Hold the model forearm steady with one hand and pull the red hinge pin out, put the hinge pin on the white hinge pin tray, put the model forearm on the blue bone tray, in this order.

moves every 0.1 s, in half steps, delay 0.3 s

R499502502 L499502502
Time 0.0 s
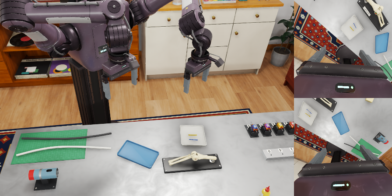C540 R479653443500600500427500432110e404584449 L553676479500600500427500432110e545593553

hold
R494500498500502500500
R491498492501504498500
R487496484501506496500 L498500503
R479496477502508494500e477502502
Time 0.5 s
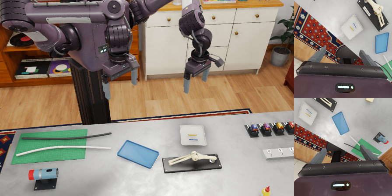C540 R479653443500600500427500432110e404584449 L553676478500600500427500432110e545593553

R474496471503510495500e472502503
R467496467504510493500e466504501
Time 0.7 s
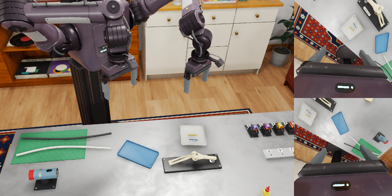C540 R478653442501600501426501433110e403584449 L553676479500600500427500432110e545593553

R463496462505512492500e457508500
R458498458508514488500e452514500
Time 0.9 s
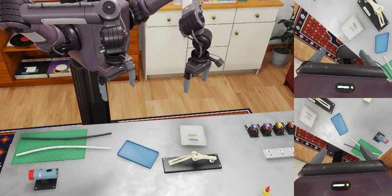C540 R476652439503600501424503435110e400584448 L553676479500600500427500432110e545593553

R453502458509516487500e448518499
R450506460509516487500e444524502
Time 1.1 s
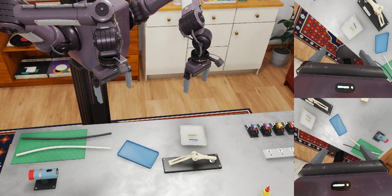C540 R473652435505600503421506438110e395585449 L553675479500600500427500432110e545593553

R447510461513516484500e442530501
R446514462514514483500e438536503
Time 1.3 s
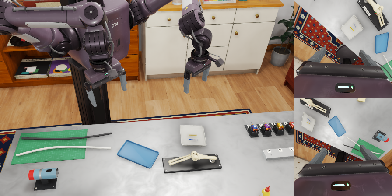C540 R468651430510599506419511443110e389587448 L553676479500600500427500432110e545593553

R445518467514512478500e437542505
R449520472514508475500e439550506
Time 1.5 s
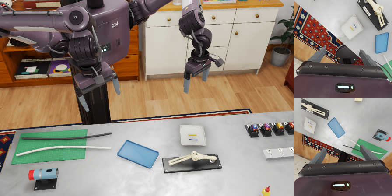C540 R463652425516598508416518449110e382590449 L553676479500600500427500432110e545593553

R459522476511502472500e443554506
R467524481510498470500e451556506
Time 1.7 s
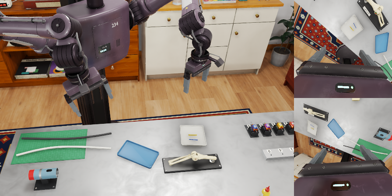C540 R457653421523596513415527455110e375594449 L553675479500600500427500432110e545593553

R477526487509494468500e459560504
R489530495508490465500e466566501
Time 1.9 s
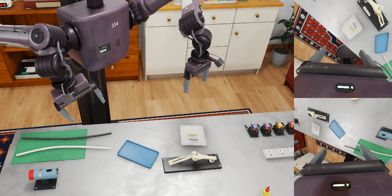C540 R451655417533593517417538459110e367601450 L553676478500600500427500432110e545593553

R503534502508486465500e474570495
R517538506507484464500e488572490
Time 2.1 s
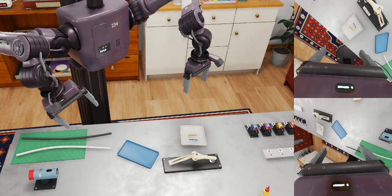C540 R447658415544587521422549460110e360608450 L553675478500600500427500432110e545593553

R529544507506486466500e497576486
R540548505505488467500e508576481
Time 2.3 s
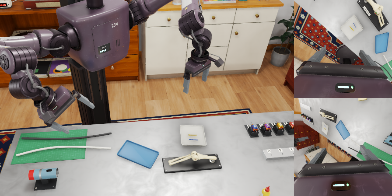C540 R446661413554580526431560460110e356616451 L553675479500600500427500432110e545593553

R551556502503492473500e519580474
R561564502503494481500e536580471
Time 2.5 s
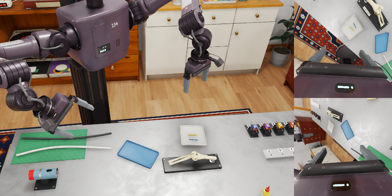C540 R448665414563571532443570458110e354625449 L553675478500600500427500432110e545593553

R575566506501492484500e548570467
R588558515497488486500e560560463
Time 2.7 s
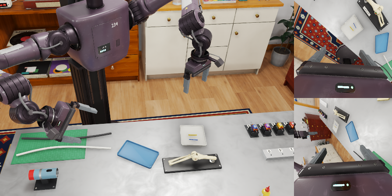C540 R453670413570561537455578456110e355634447 L553676478500600500427500432110e545593553

R597556523494486491500e572550459
R602552530492484495500e580540461
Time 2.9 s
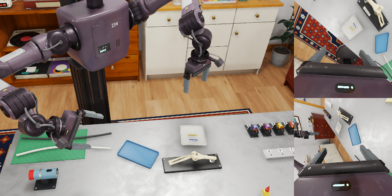C540 R459677413574555540462582457110e358642445 L553675479500600500427500432110e545593553

R603546536488482497500e582524465
R601542542484480499500e588510464
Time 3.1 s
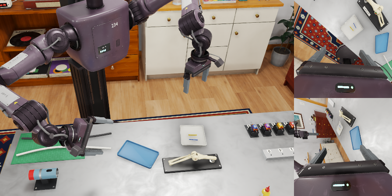C540 R469684414575551543469584455110e364649441 L553676478500600500427500432110e545593553

R596536543480478501500e593500467
R590532542476478504500e592490472
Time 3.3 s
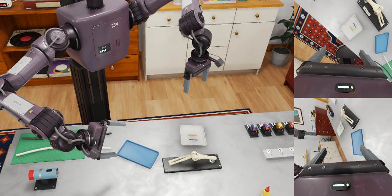C540 R480690417573550546474583451110e373653437 L553676478500600500427500432110e545593553

R580530538472478506500e593478475
R572526532470478506500e589470481
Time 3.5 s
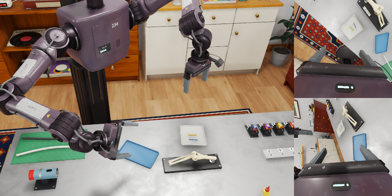C540 R492694421569553549479580444110e382655433 L553676478500600500427500432110e545593553

R565522525468478505500e584462488
R556518517467480507500e582456491
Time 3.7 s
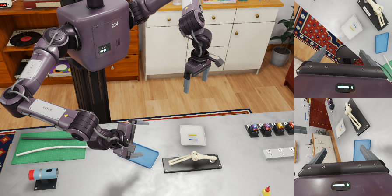C540 R502698425564558550483575436110e392654430 L553676478500600500427500432110e545593553

R548514507466482509500e578452498
R542512498464484508500e571454501
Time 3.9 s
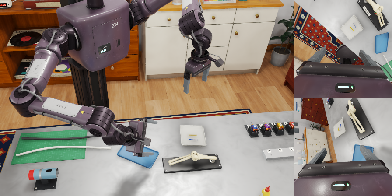C540 R511701429558565549488566426110e401651428 L553676478500600500427500432110e545593553

R534506491464484508500e565450506
R527502484465486506500e554450509
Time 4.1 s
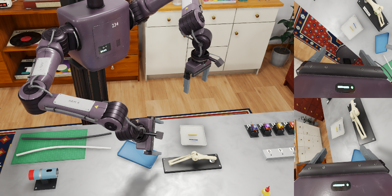C540 R517703431552572545493557418110e410646427 L553675478500600500427500432110e545592553

R523498479465488506500e551450514
R519496479470490506500e546458513
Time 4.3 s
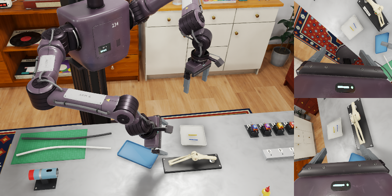C540 R522704430547579538497545411110e417641427 L553676479500600500427500432110e545592553

R516490475472492506500e541462515
R512490474475492505500e533464515
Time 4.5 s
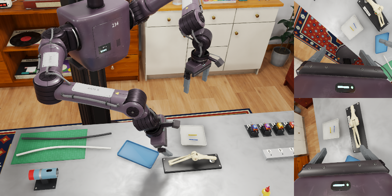C540 R525705428543585530501532405110e422636428 L553675479500600500427500432110e545592553

R510490478479494503500e529472514
R508488481482496502500e521478511
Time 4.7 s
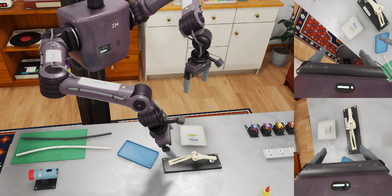C540 R528704426540589521505521402110e427631429 L553676479500600500427500432110e545592553

R504492486484496502500e520482510
R501494491490498501500
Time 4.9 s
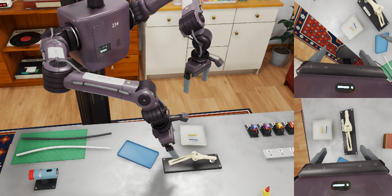C540 R529703422538592513508511401110e430627431 L553676479500600500427500432110e545593553

hold
R498500499499500502500
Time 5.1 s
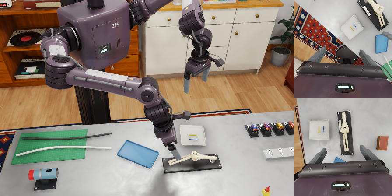C540 R530702420537593508509505401110e432624432 L553676479500600500427500432110e545593553

hold
hold
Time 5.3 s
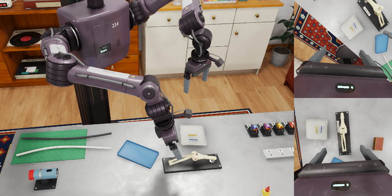C540 R531701419536593504510501401110e433623432 L553675479500600500427500432110e545593553

hold
hold
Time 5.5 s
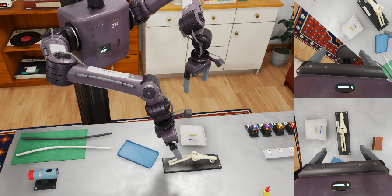C540 R531701418536593504510500401110e433623432 L553676479500600500427500432110e545593553

R498502503
R497502505
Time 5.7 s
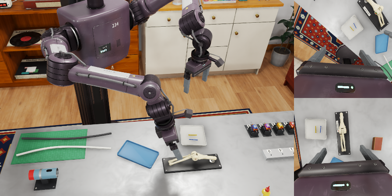C540 R531701418536593504510500401110e433623432 L553676479500600500427500432110e545593553

hold
hold
R499508502500500500460 L498512492496504502476
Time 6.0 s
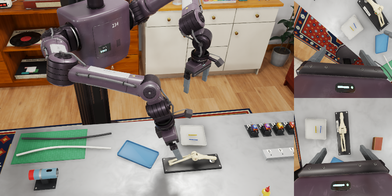C540 R531701419536593504510500401110e433623432 L553676479500600500427500432110e545593553

R501518503500500500460 L495524478492508505460
R505530503500500500460 L493542460487514508460
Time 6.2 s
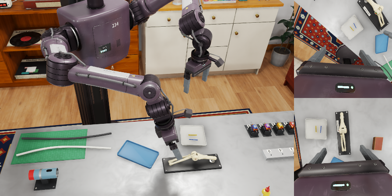C540 R531701419536593504510500401110e433623432 L553676479500600500427500432110e545593553

R507536504 L490558446485520512460
R508538505 L489568436481524514460
